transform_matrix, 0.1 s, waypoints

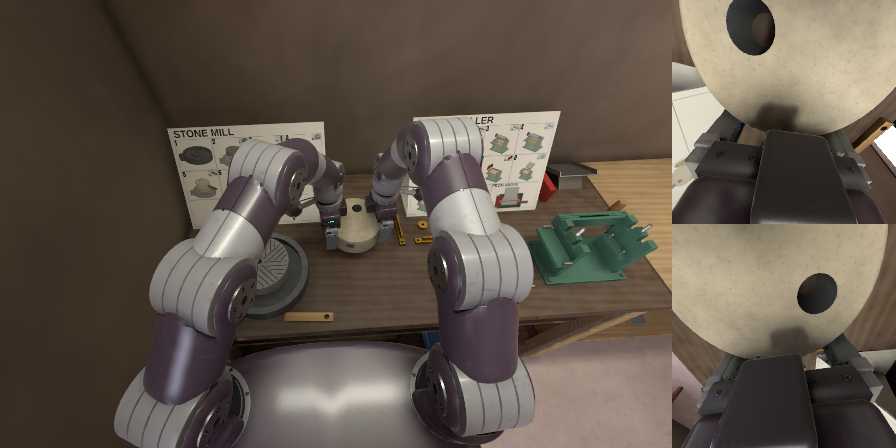R 512 -160 73, -1 0 -100, 100 10 -1, 94. L 498 -16 73, -1 0 -100, -100 -9 1, 94. Base. Camera 18 -6 796, 57 -3 -82, -6 -100 0
right matrix: -0.097 0.995 -0.007 0.512 0.995 0.097 0.002 -0.160 0.003 -0.006 -1.000 0.073; gripper: 0.094
left matrix: 0.090 -0.996 -0.006 0.498 -0.996 -0.090 0.002 -0.016 -0.002 0.006 -1.000 0.073; gripper: 0.094
base: 0.000 0.000 0.000

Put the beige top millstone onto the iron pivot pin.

right matrix: -0.232 0.973 0.003 0.486 0.973 0.232 0.004 -0.064 0.004 0.004 -1.000 0.130
left matrix: 0.236 -0.972 -0.002 0.458 -0.972 -0.236 -0.002 0.058 0.001 0.003 -1.000 0.132
base: 0.001 0.000 -0.001
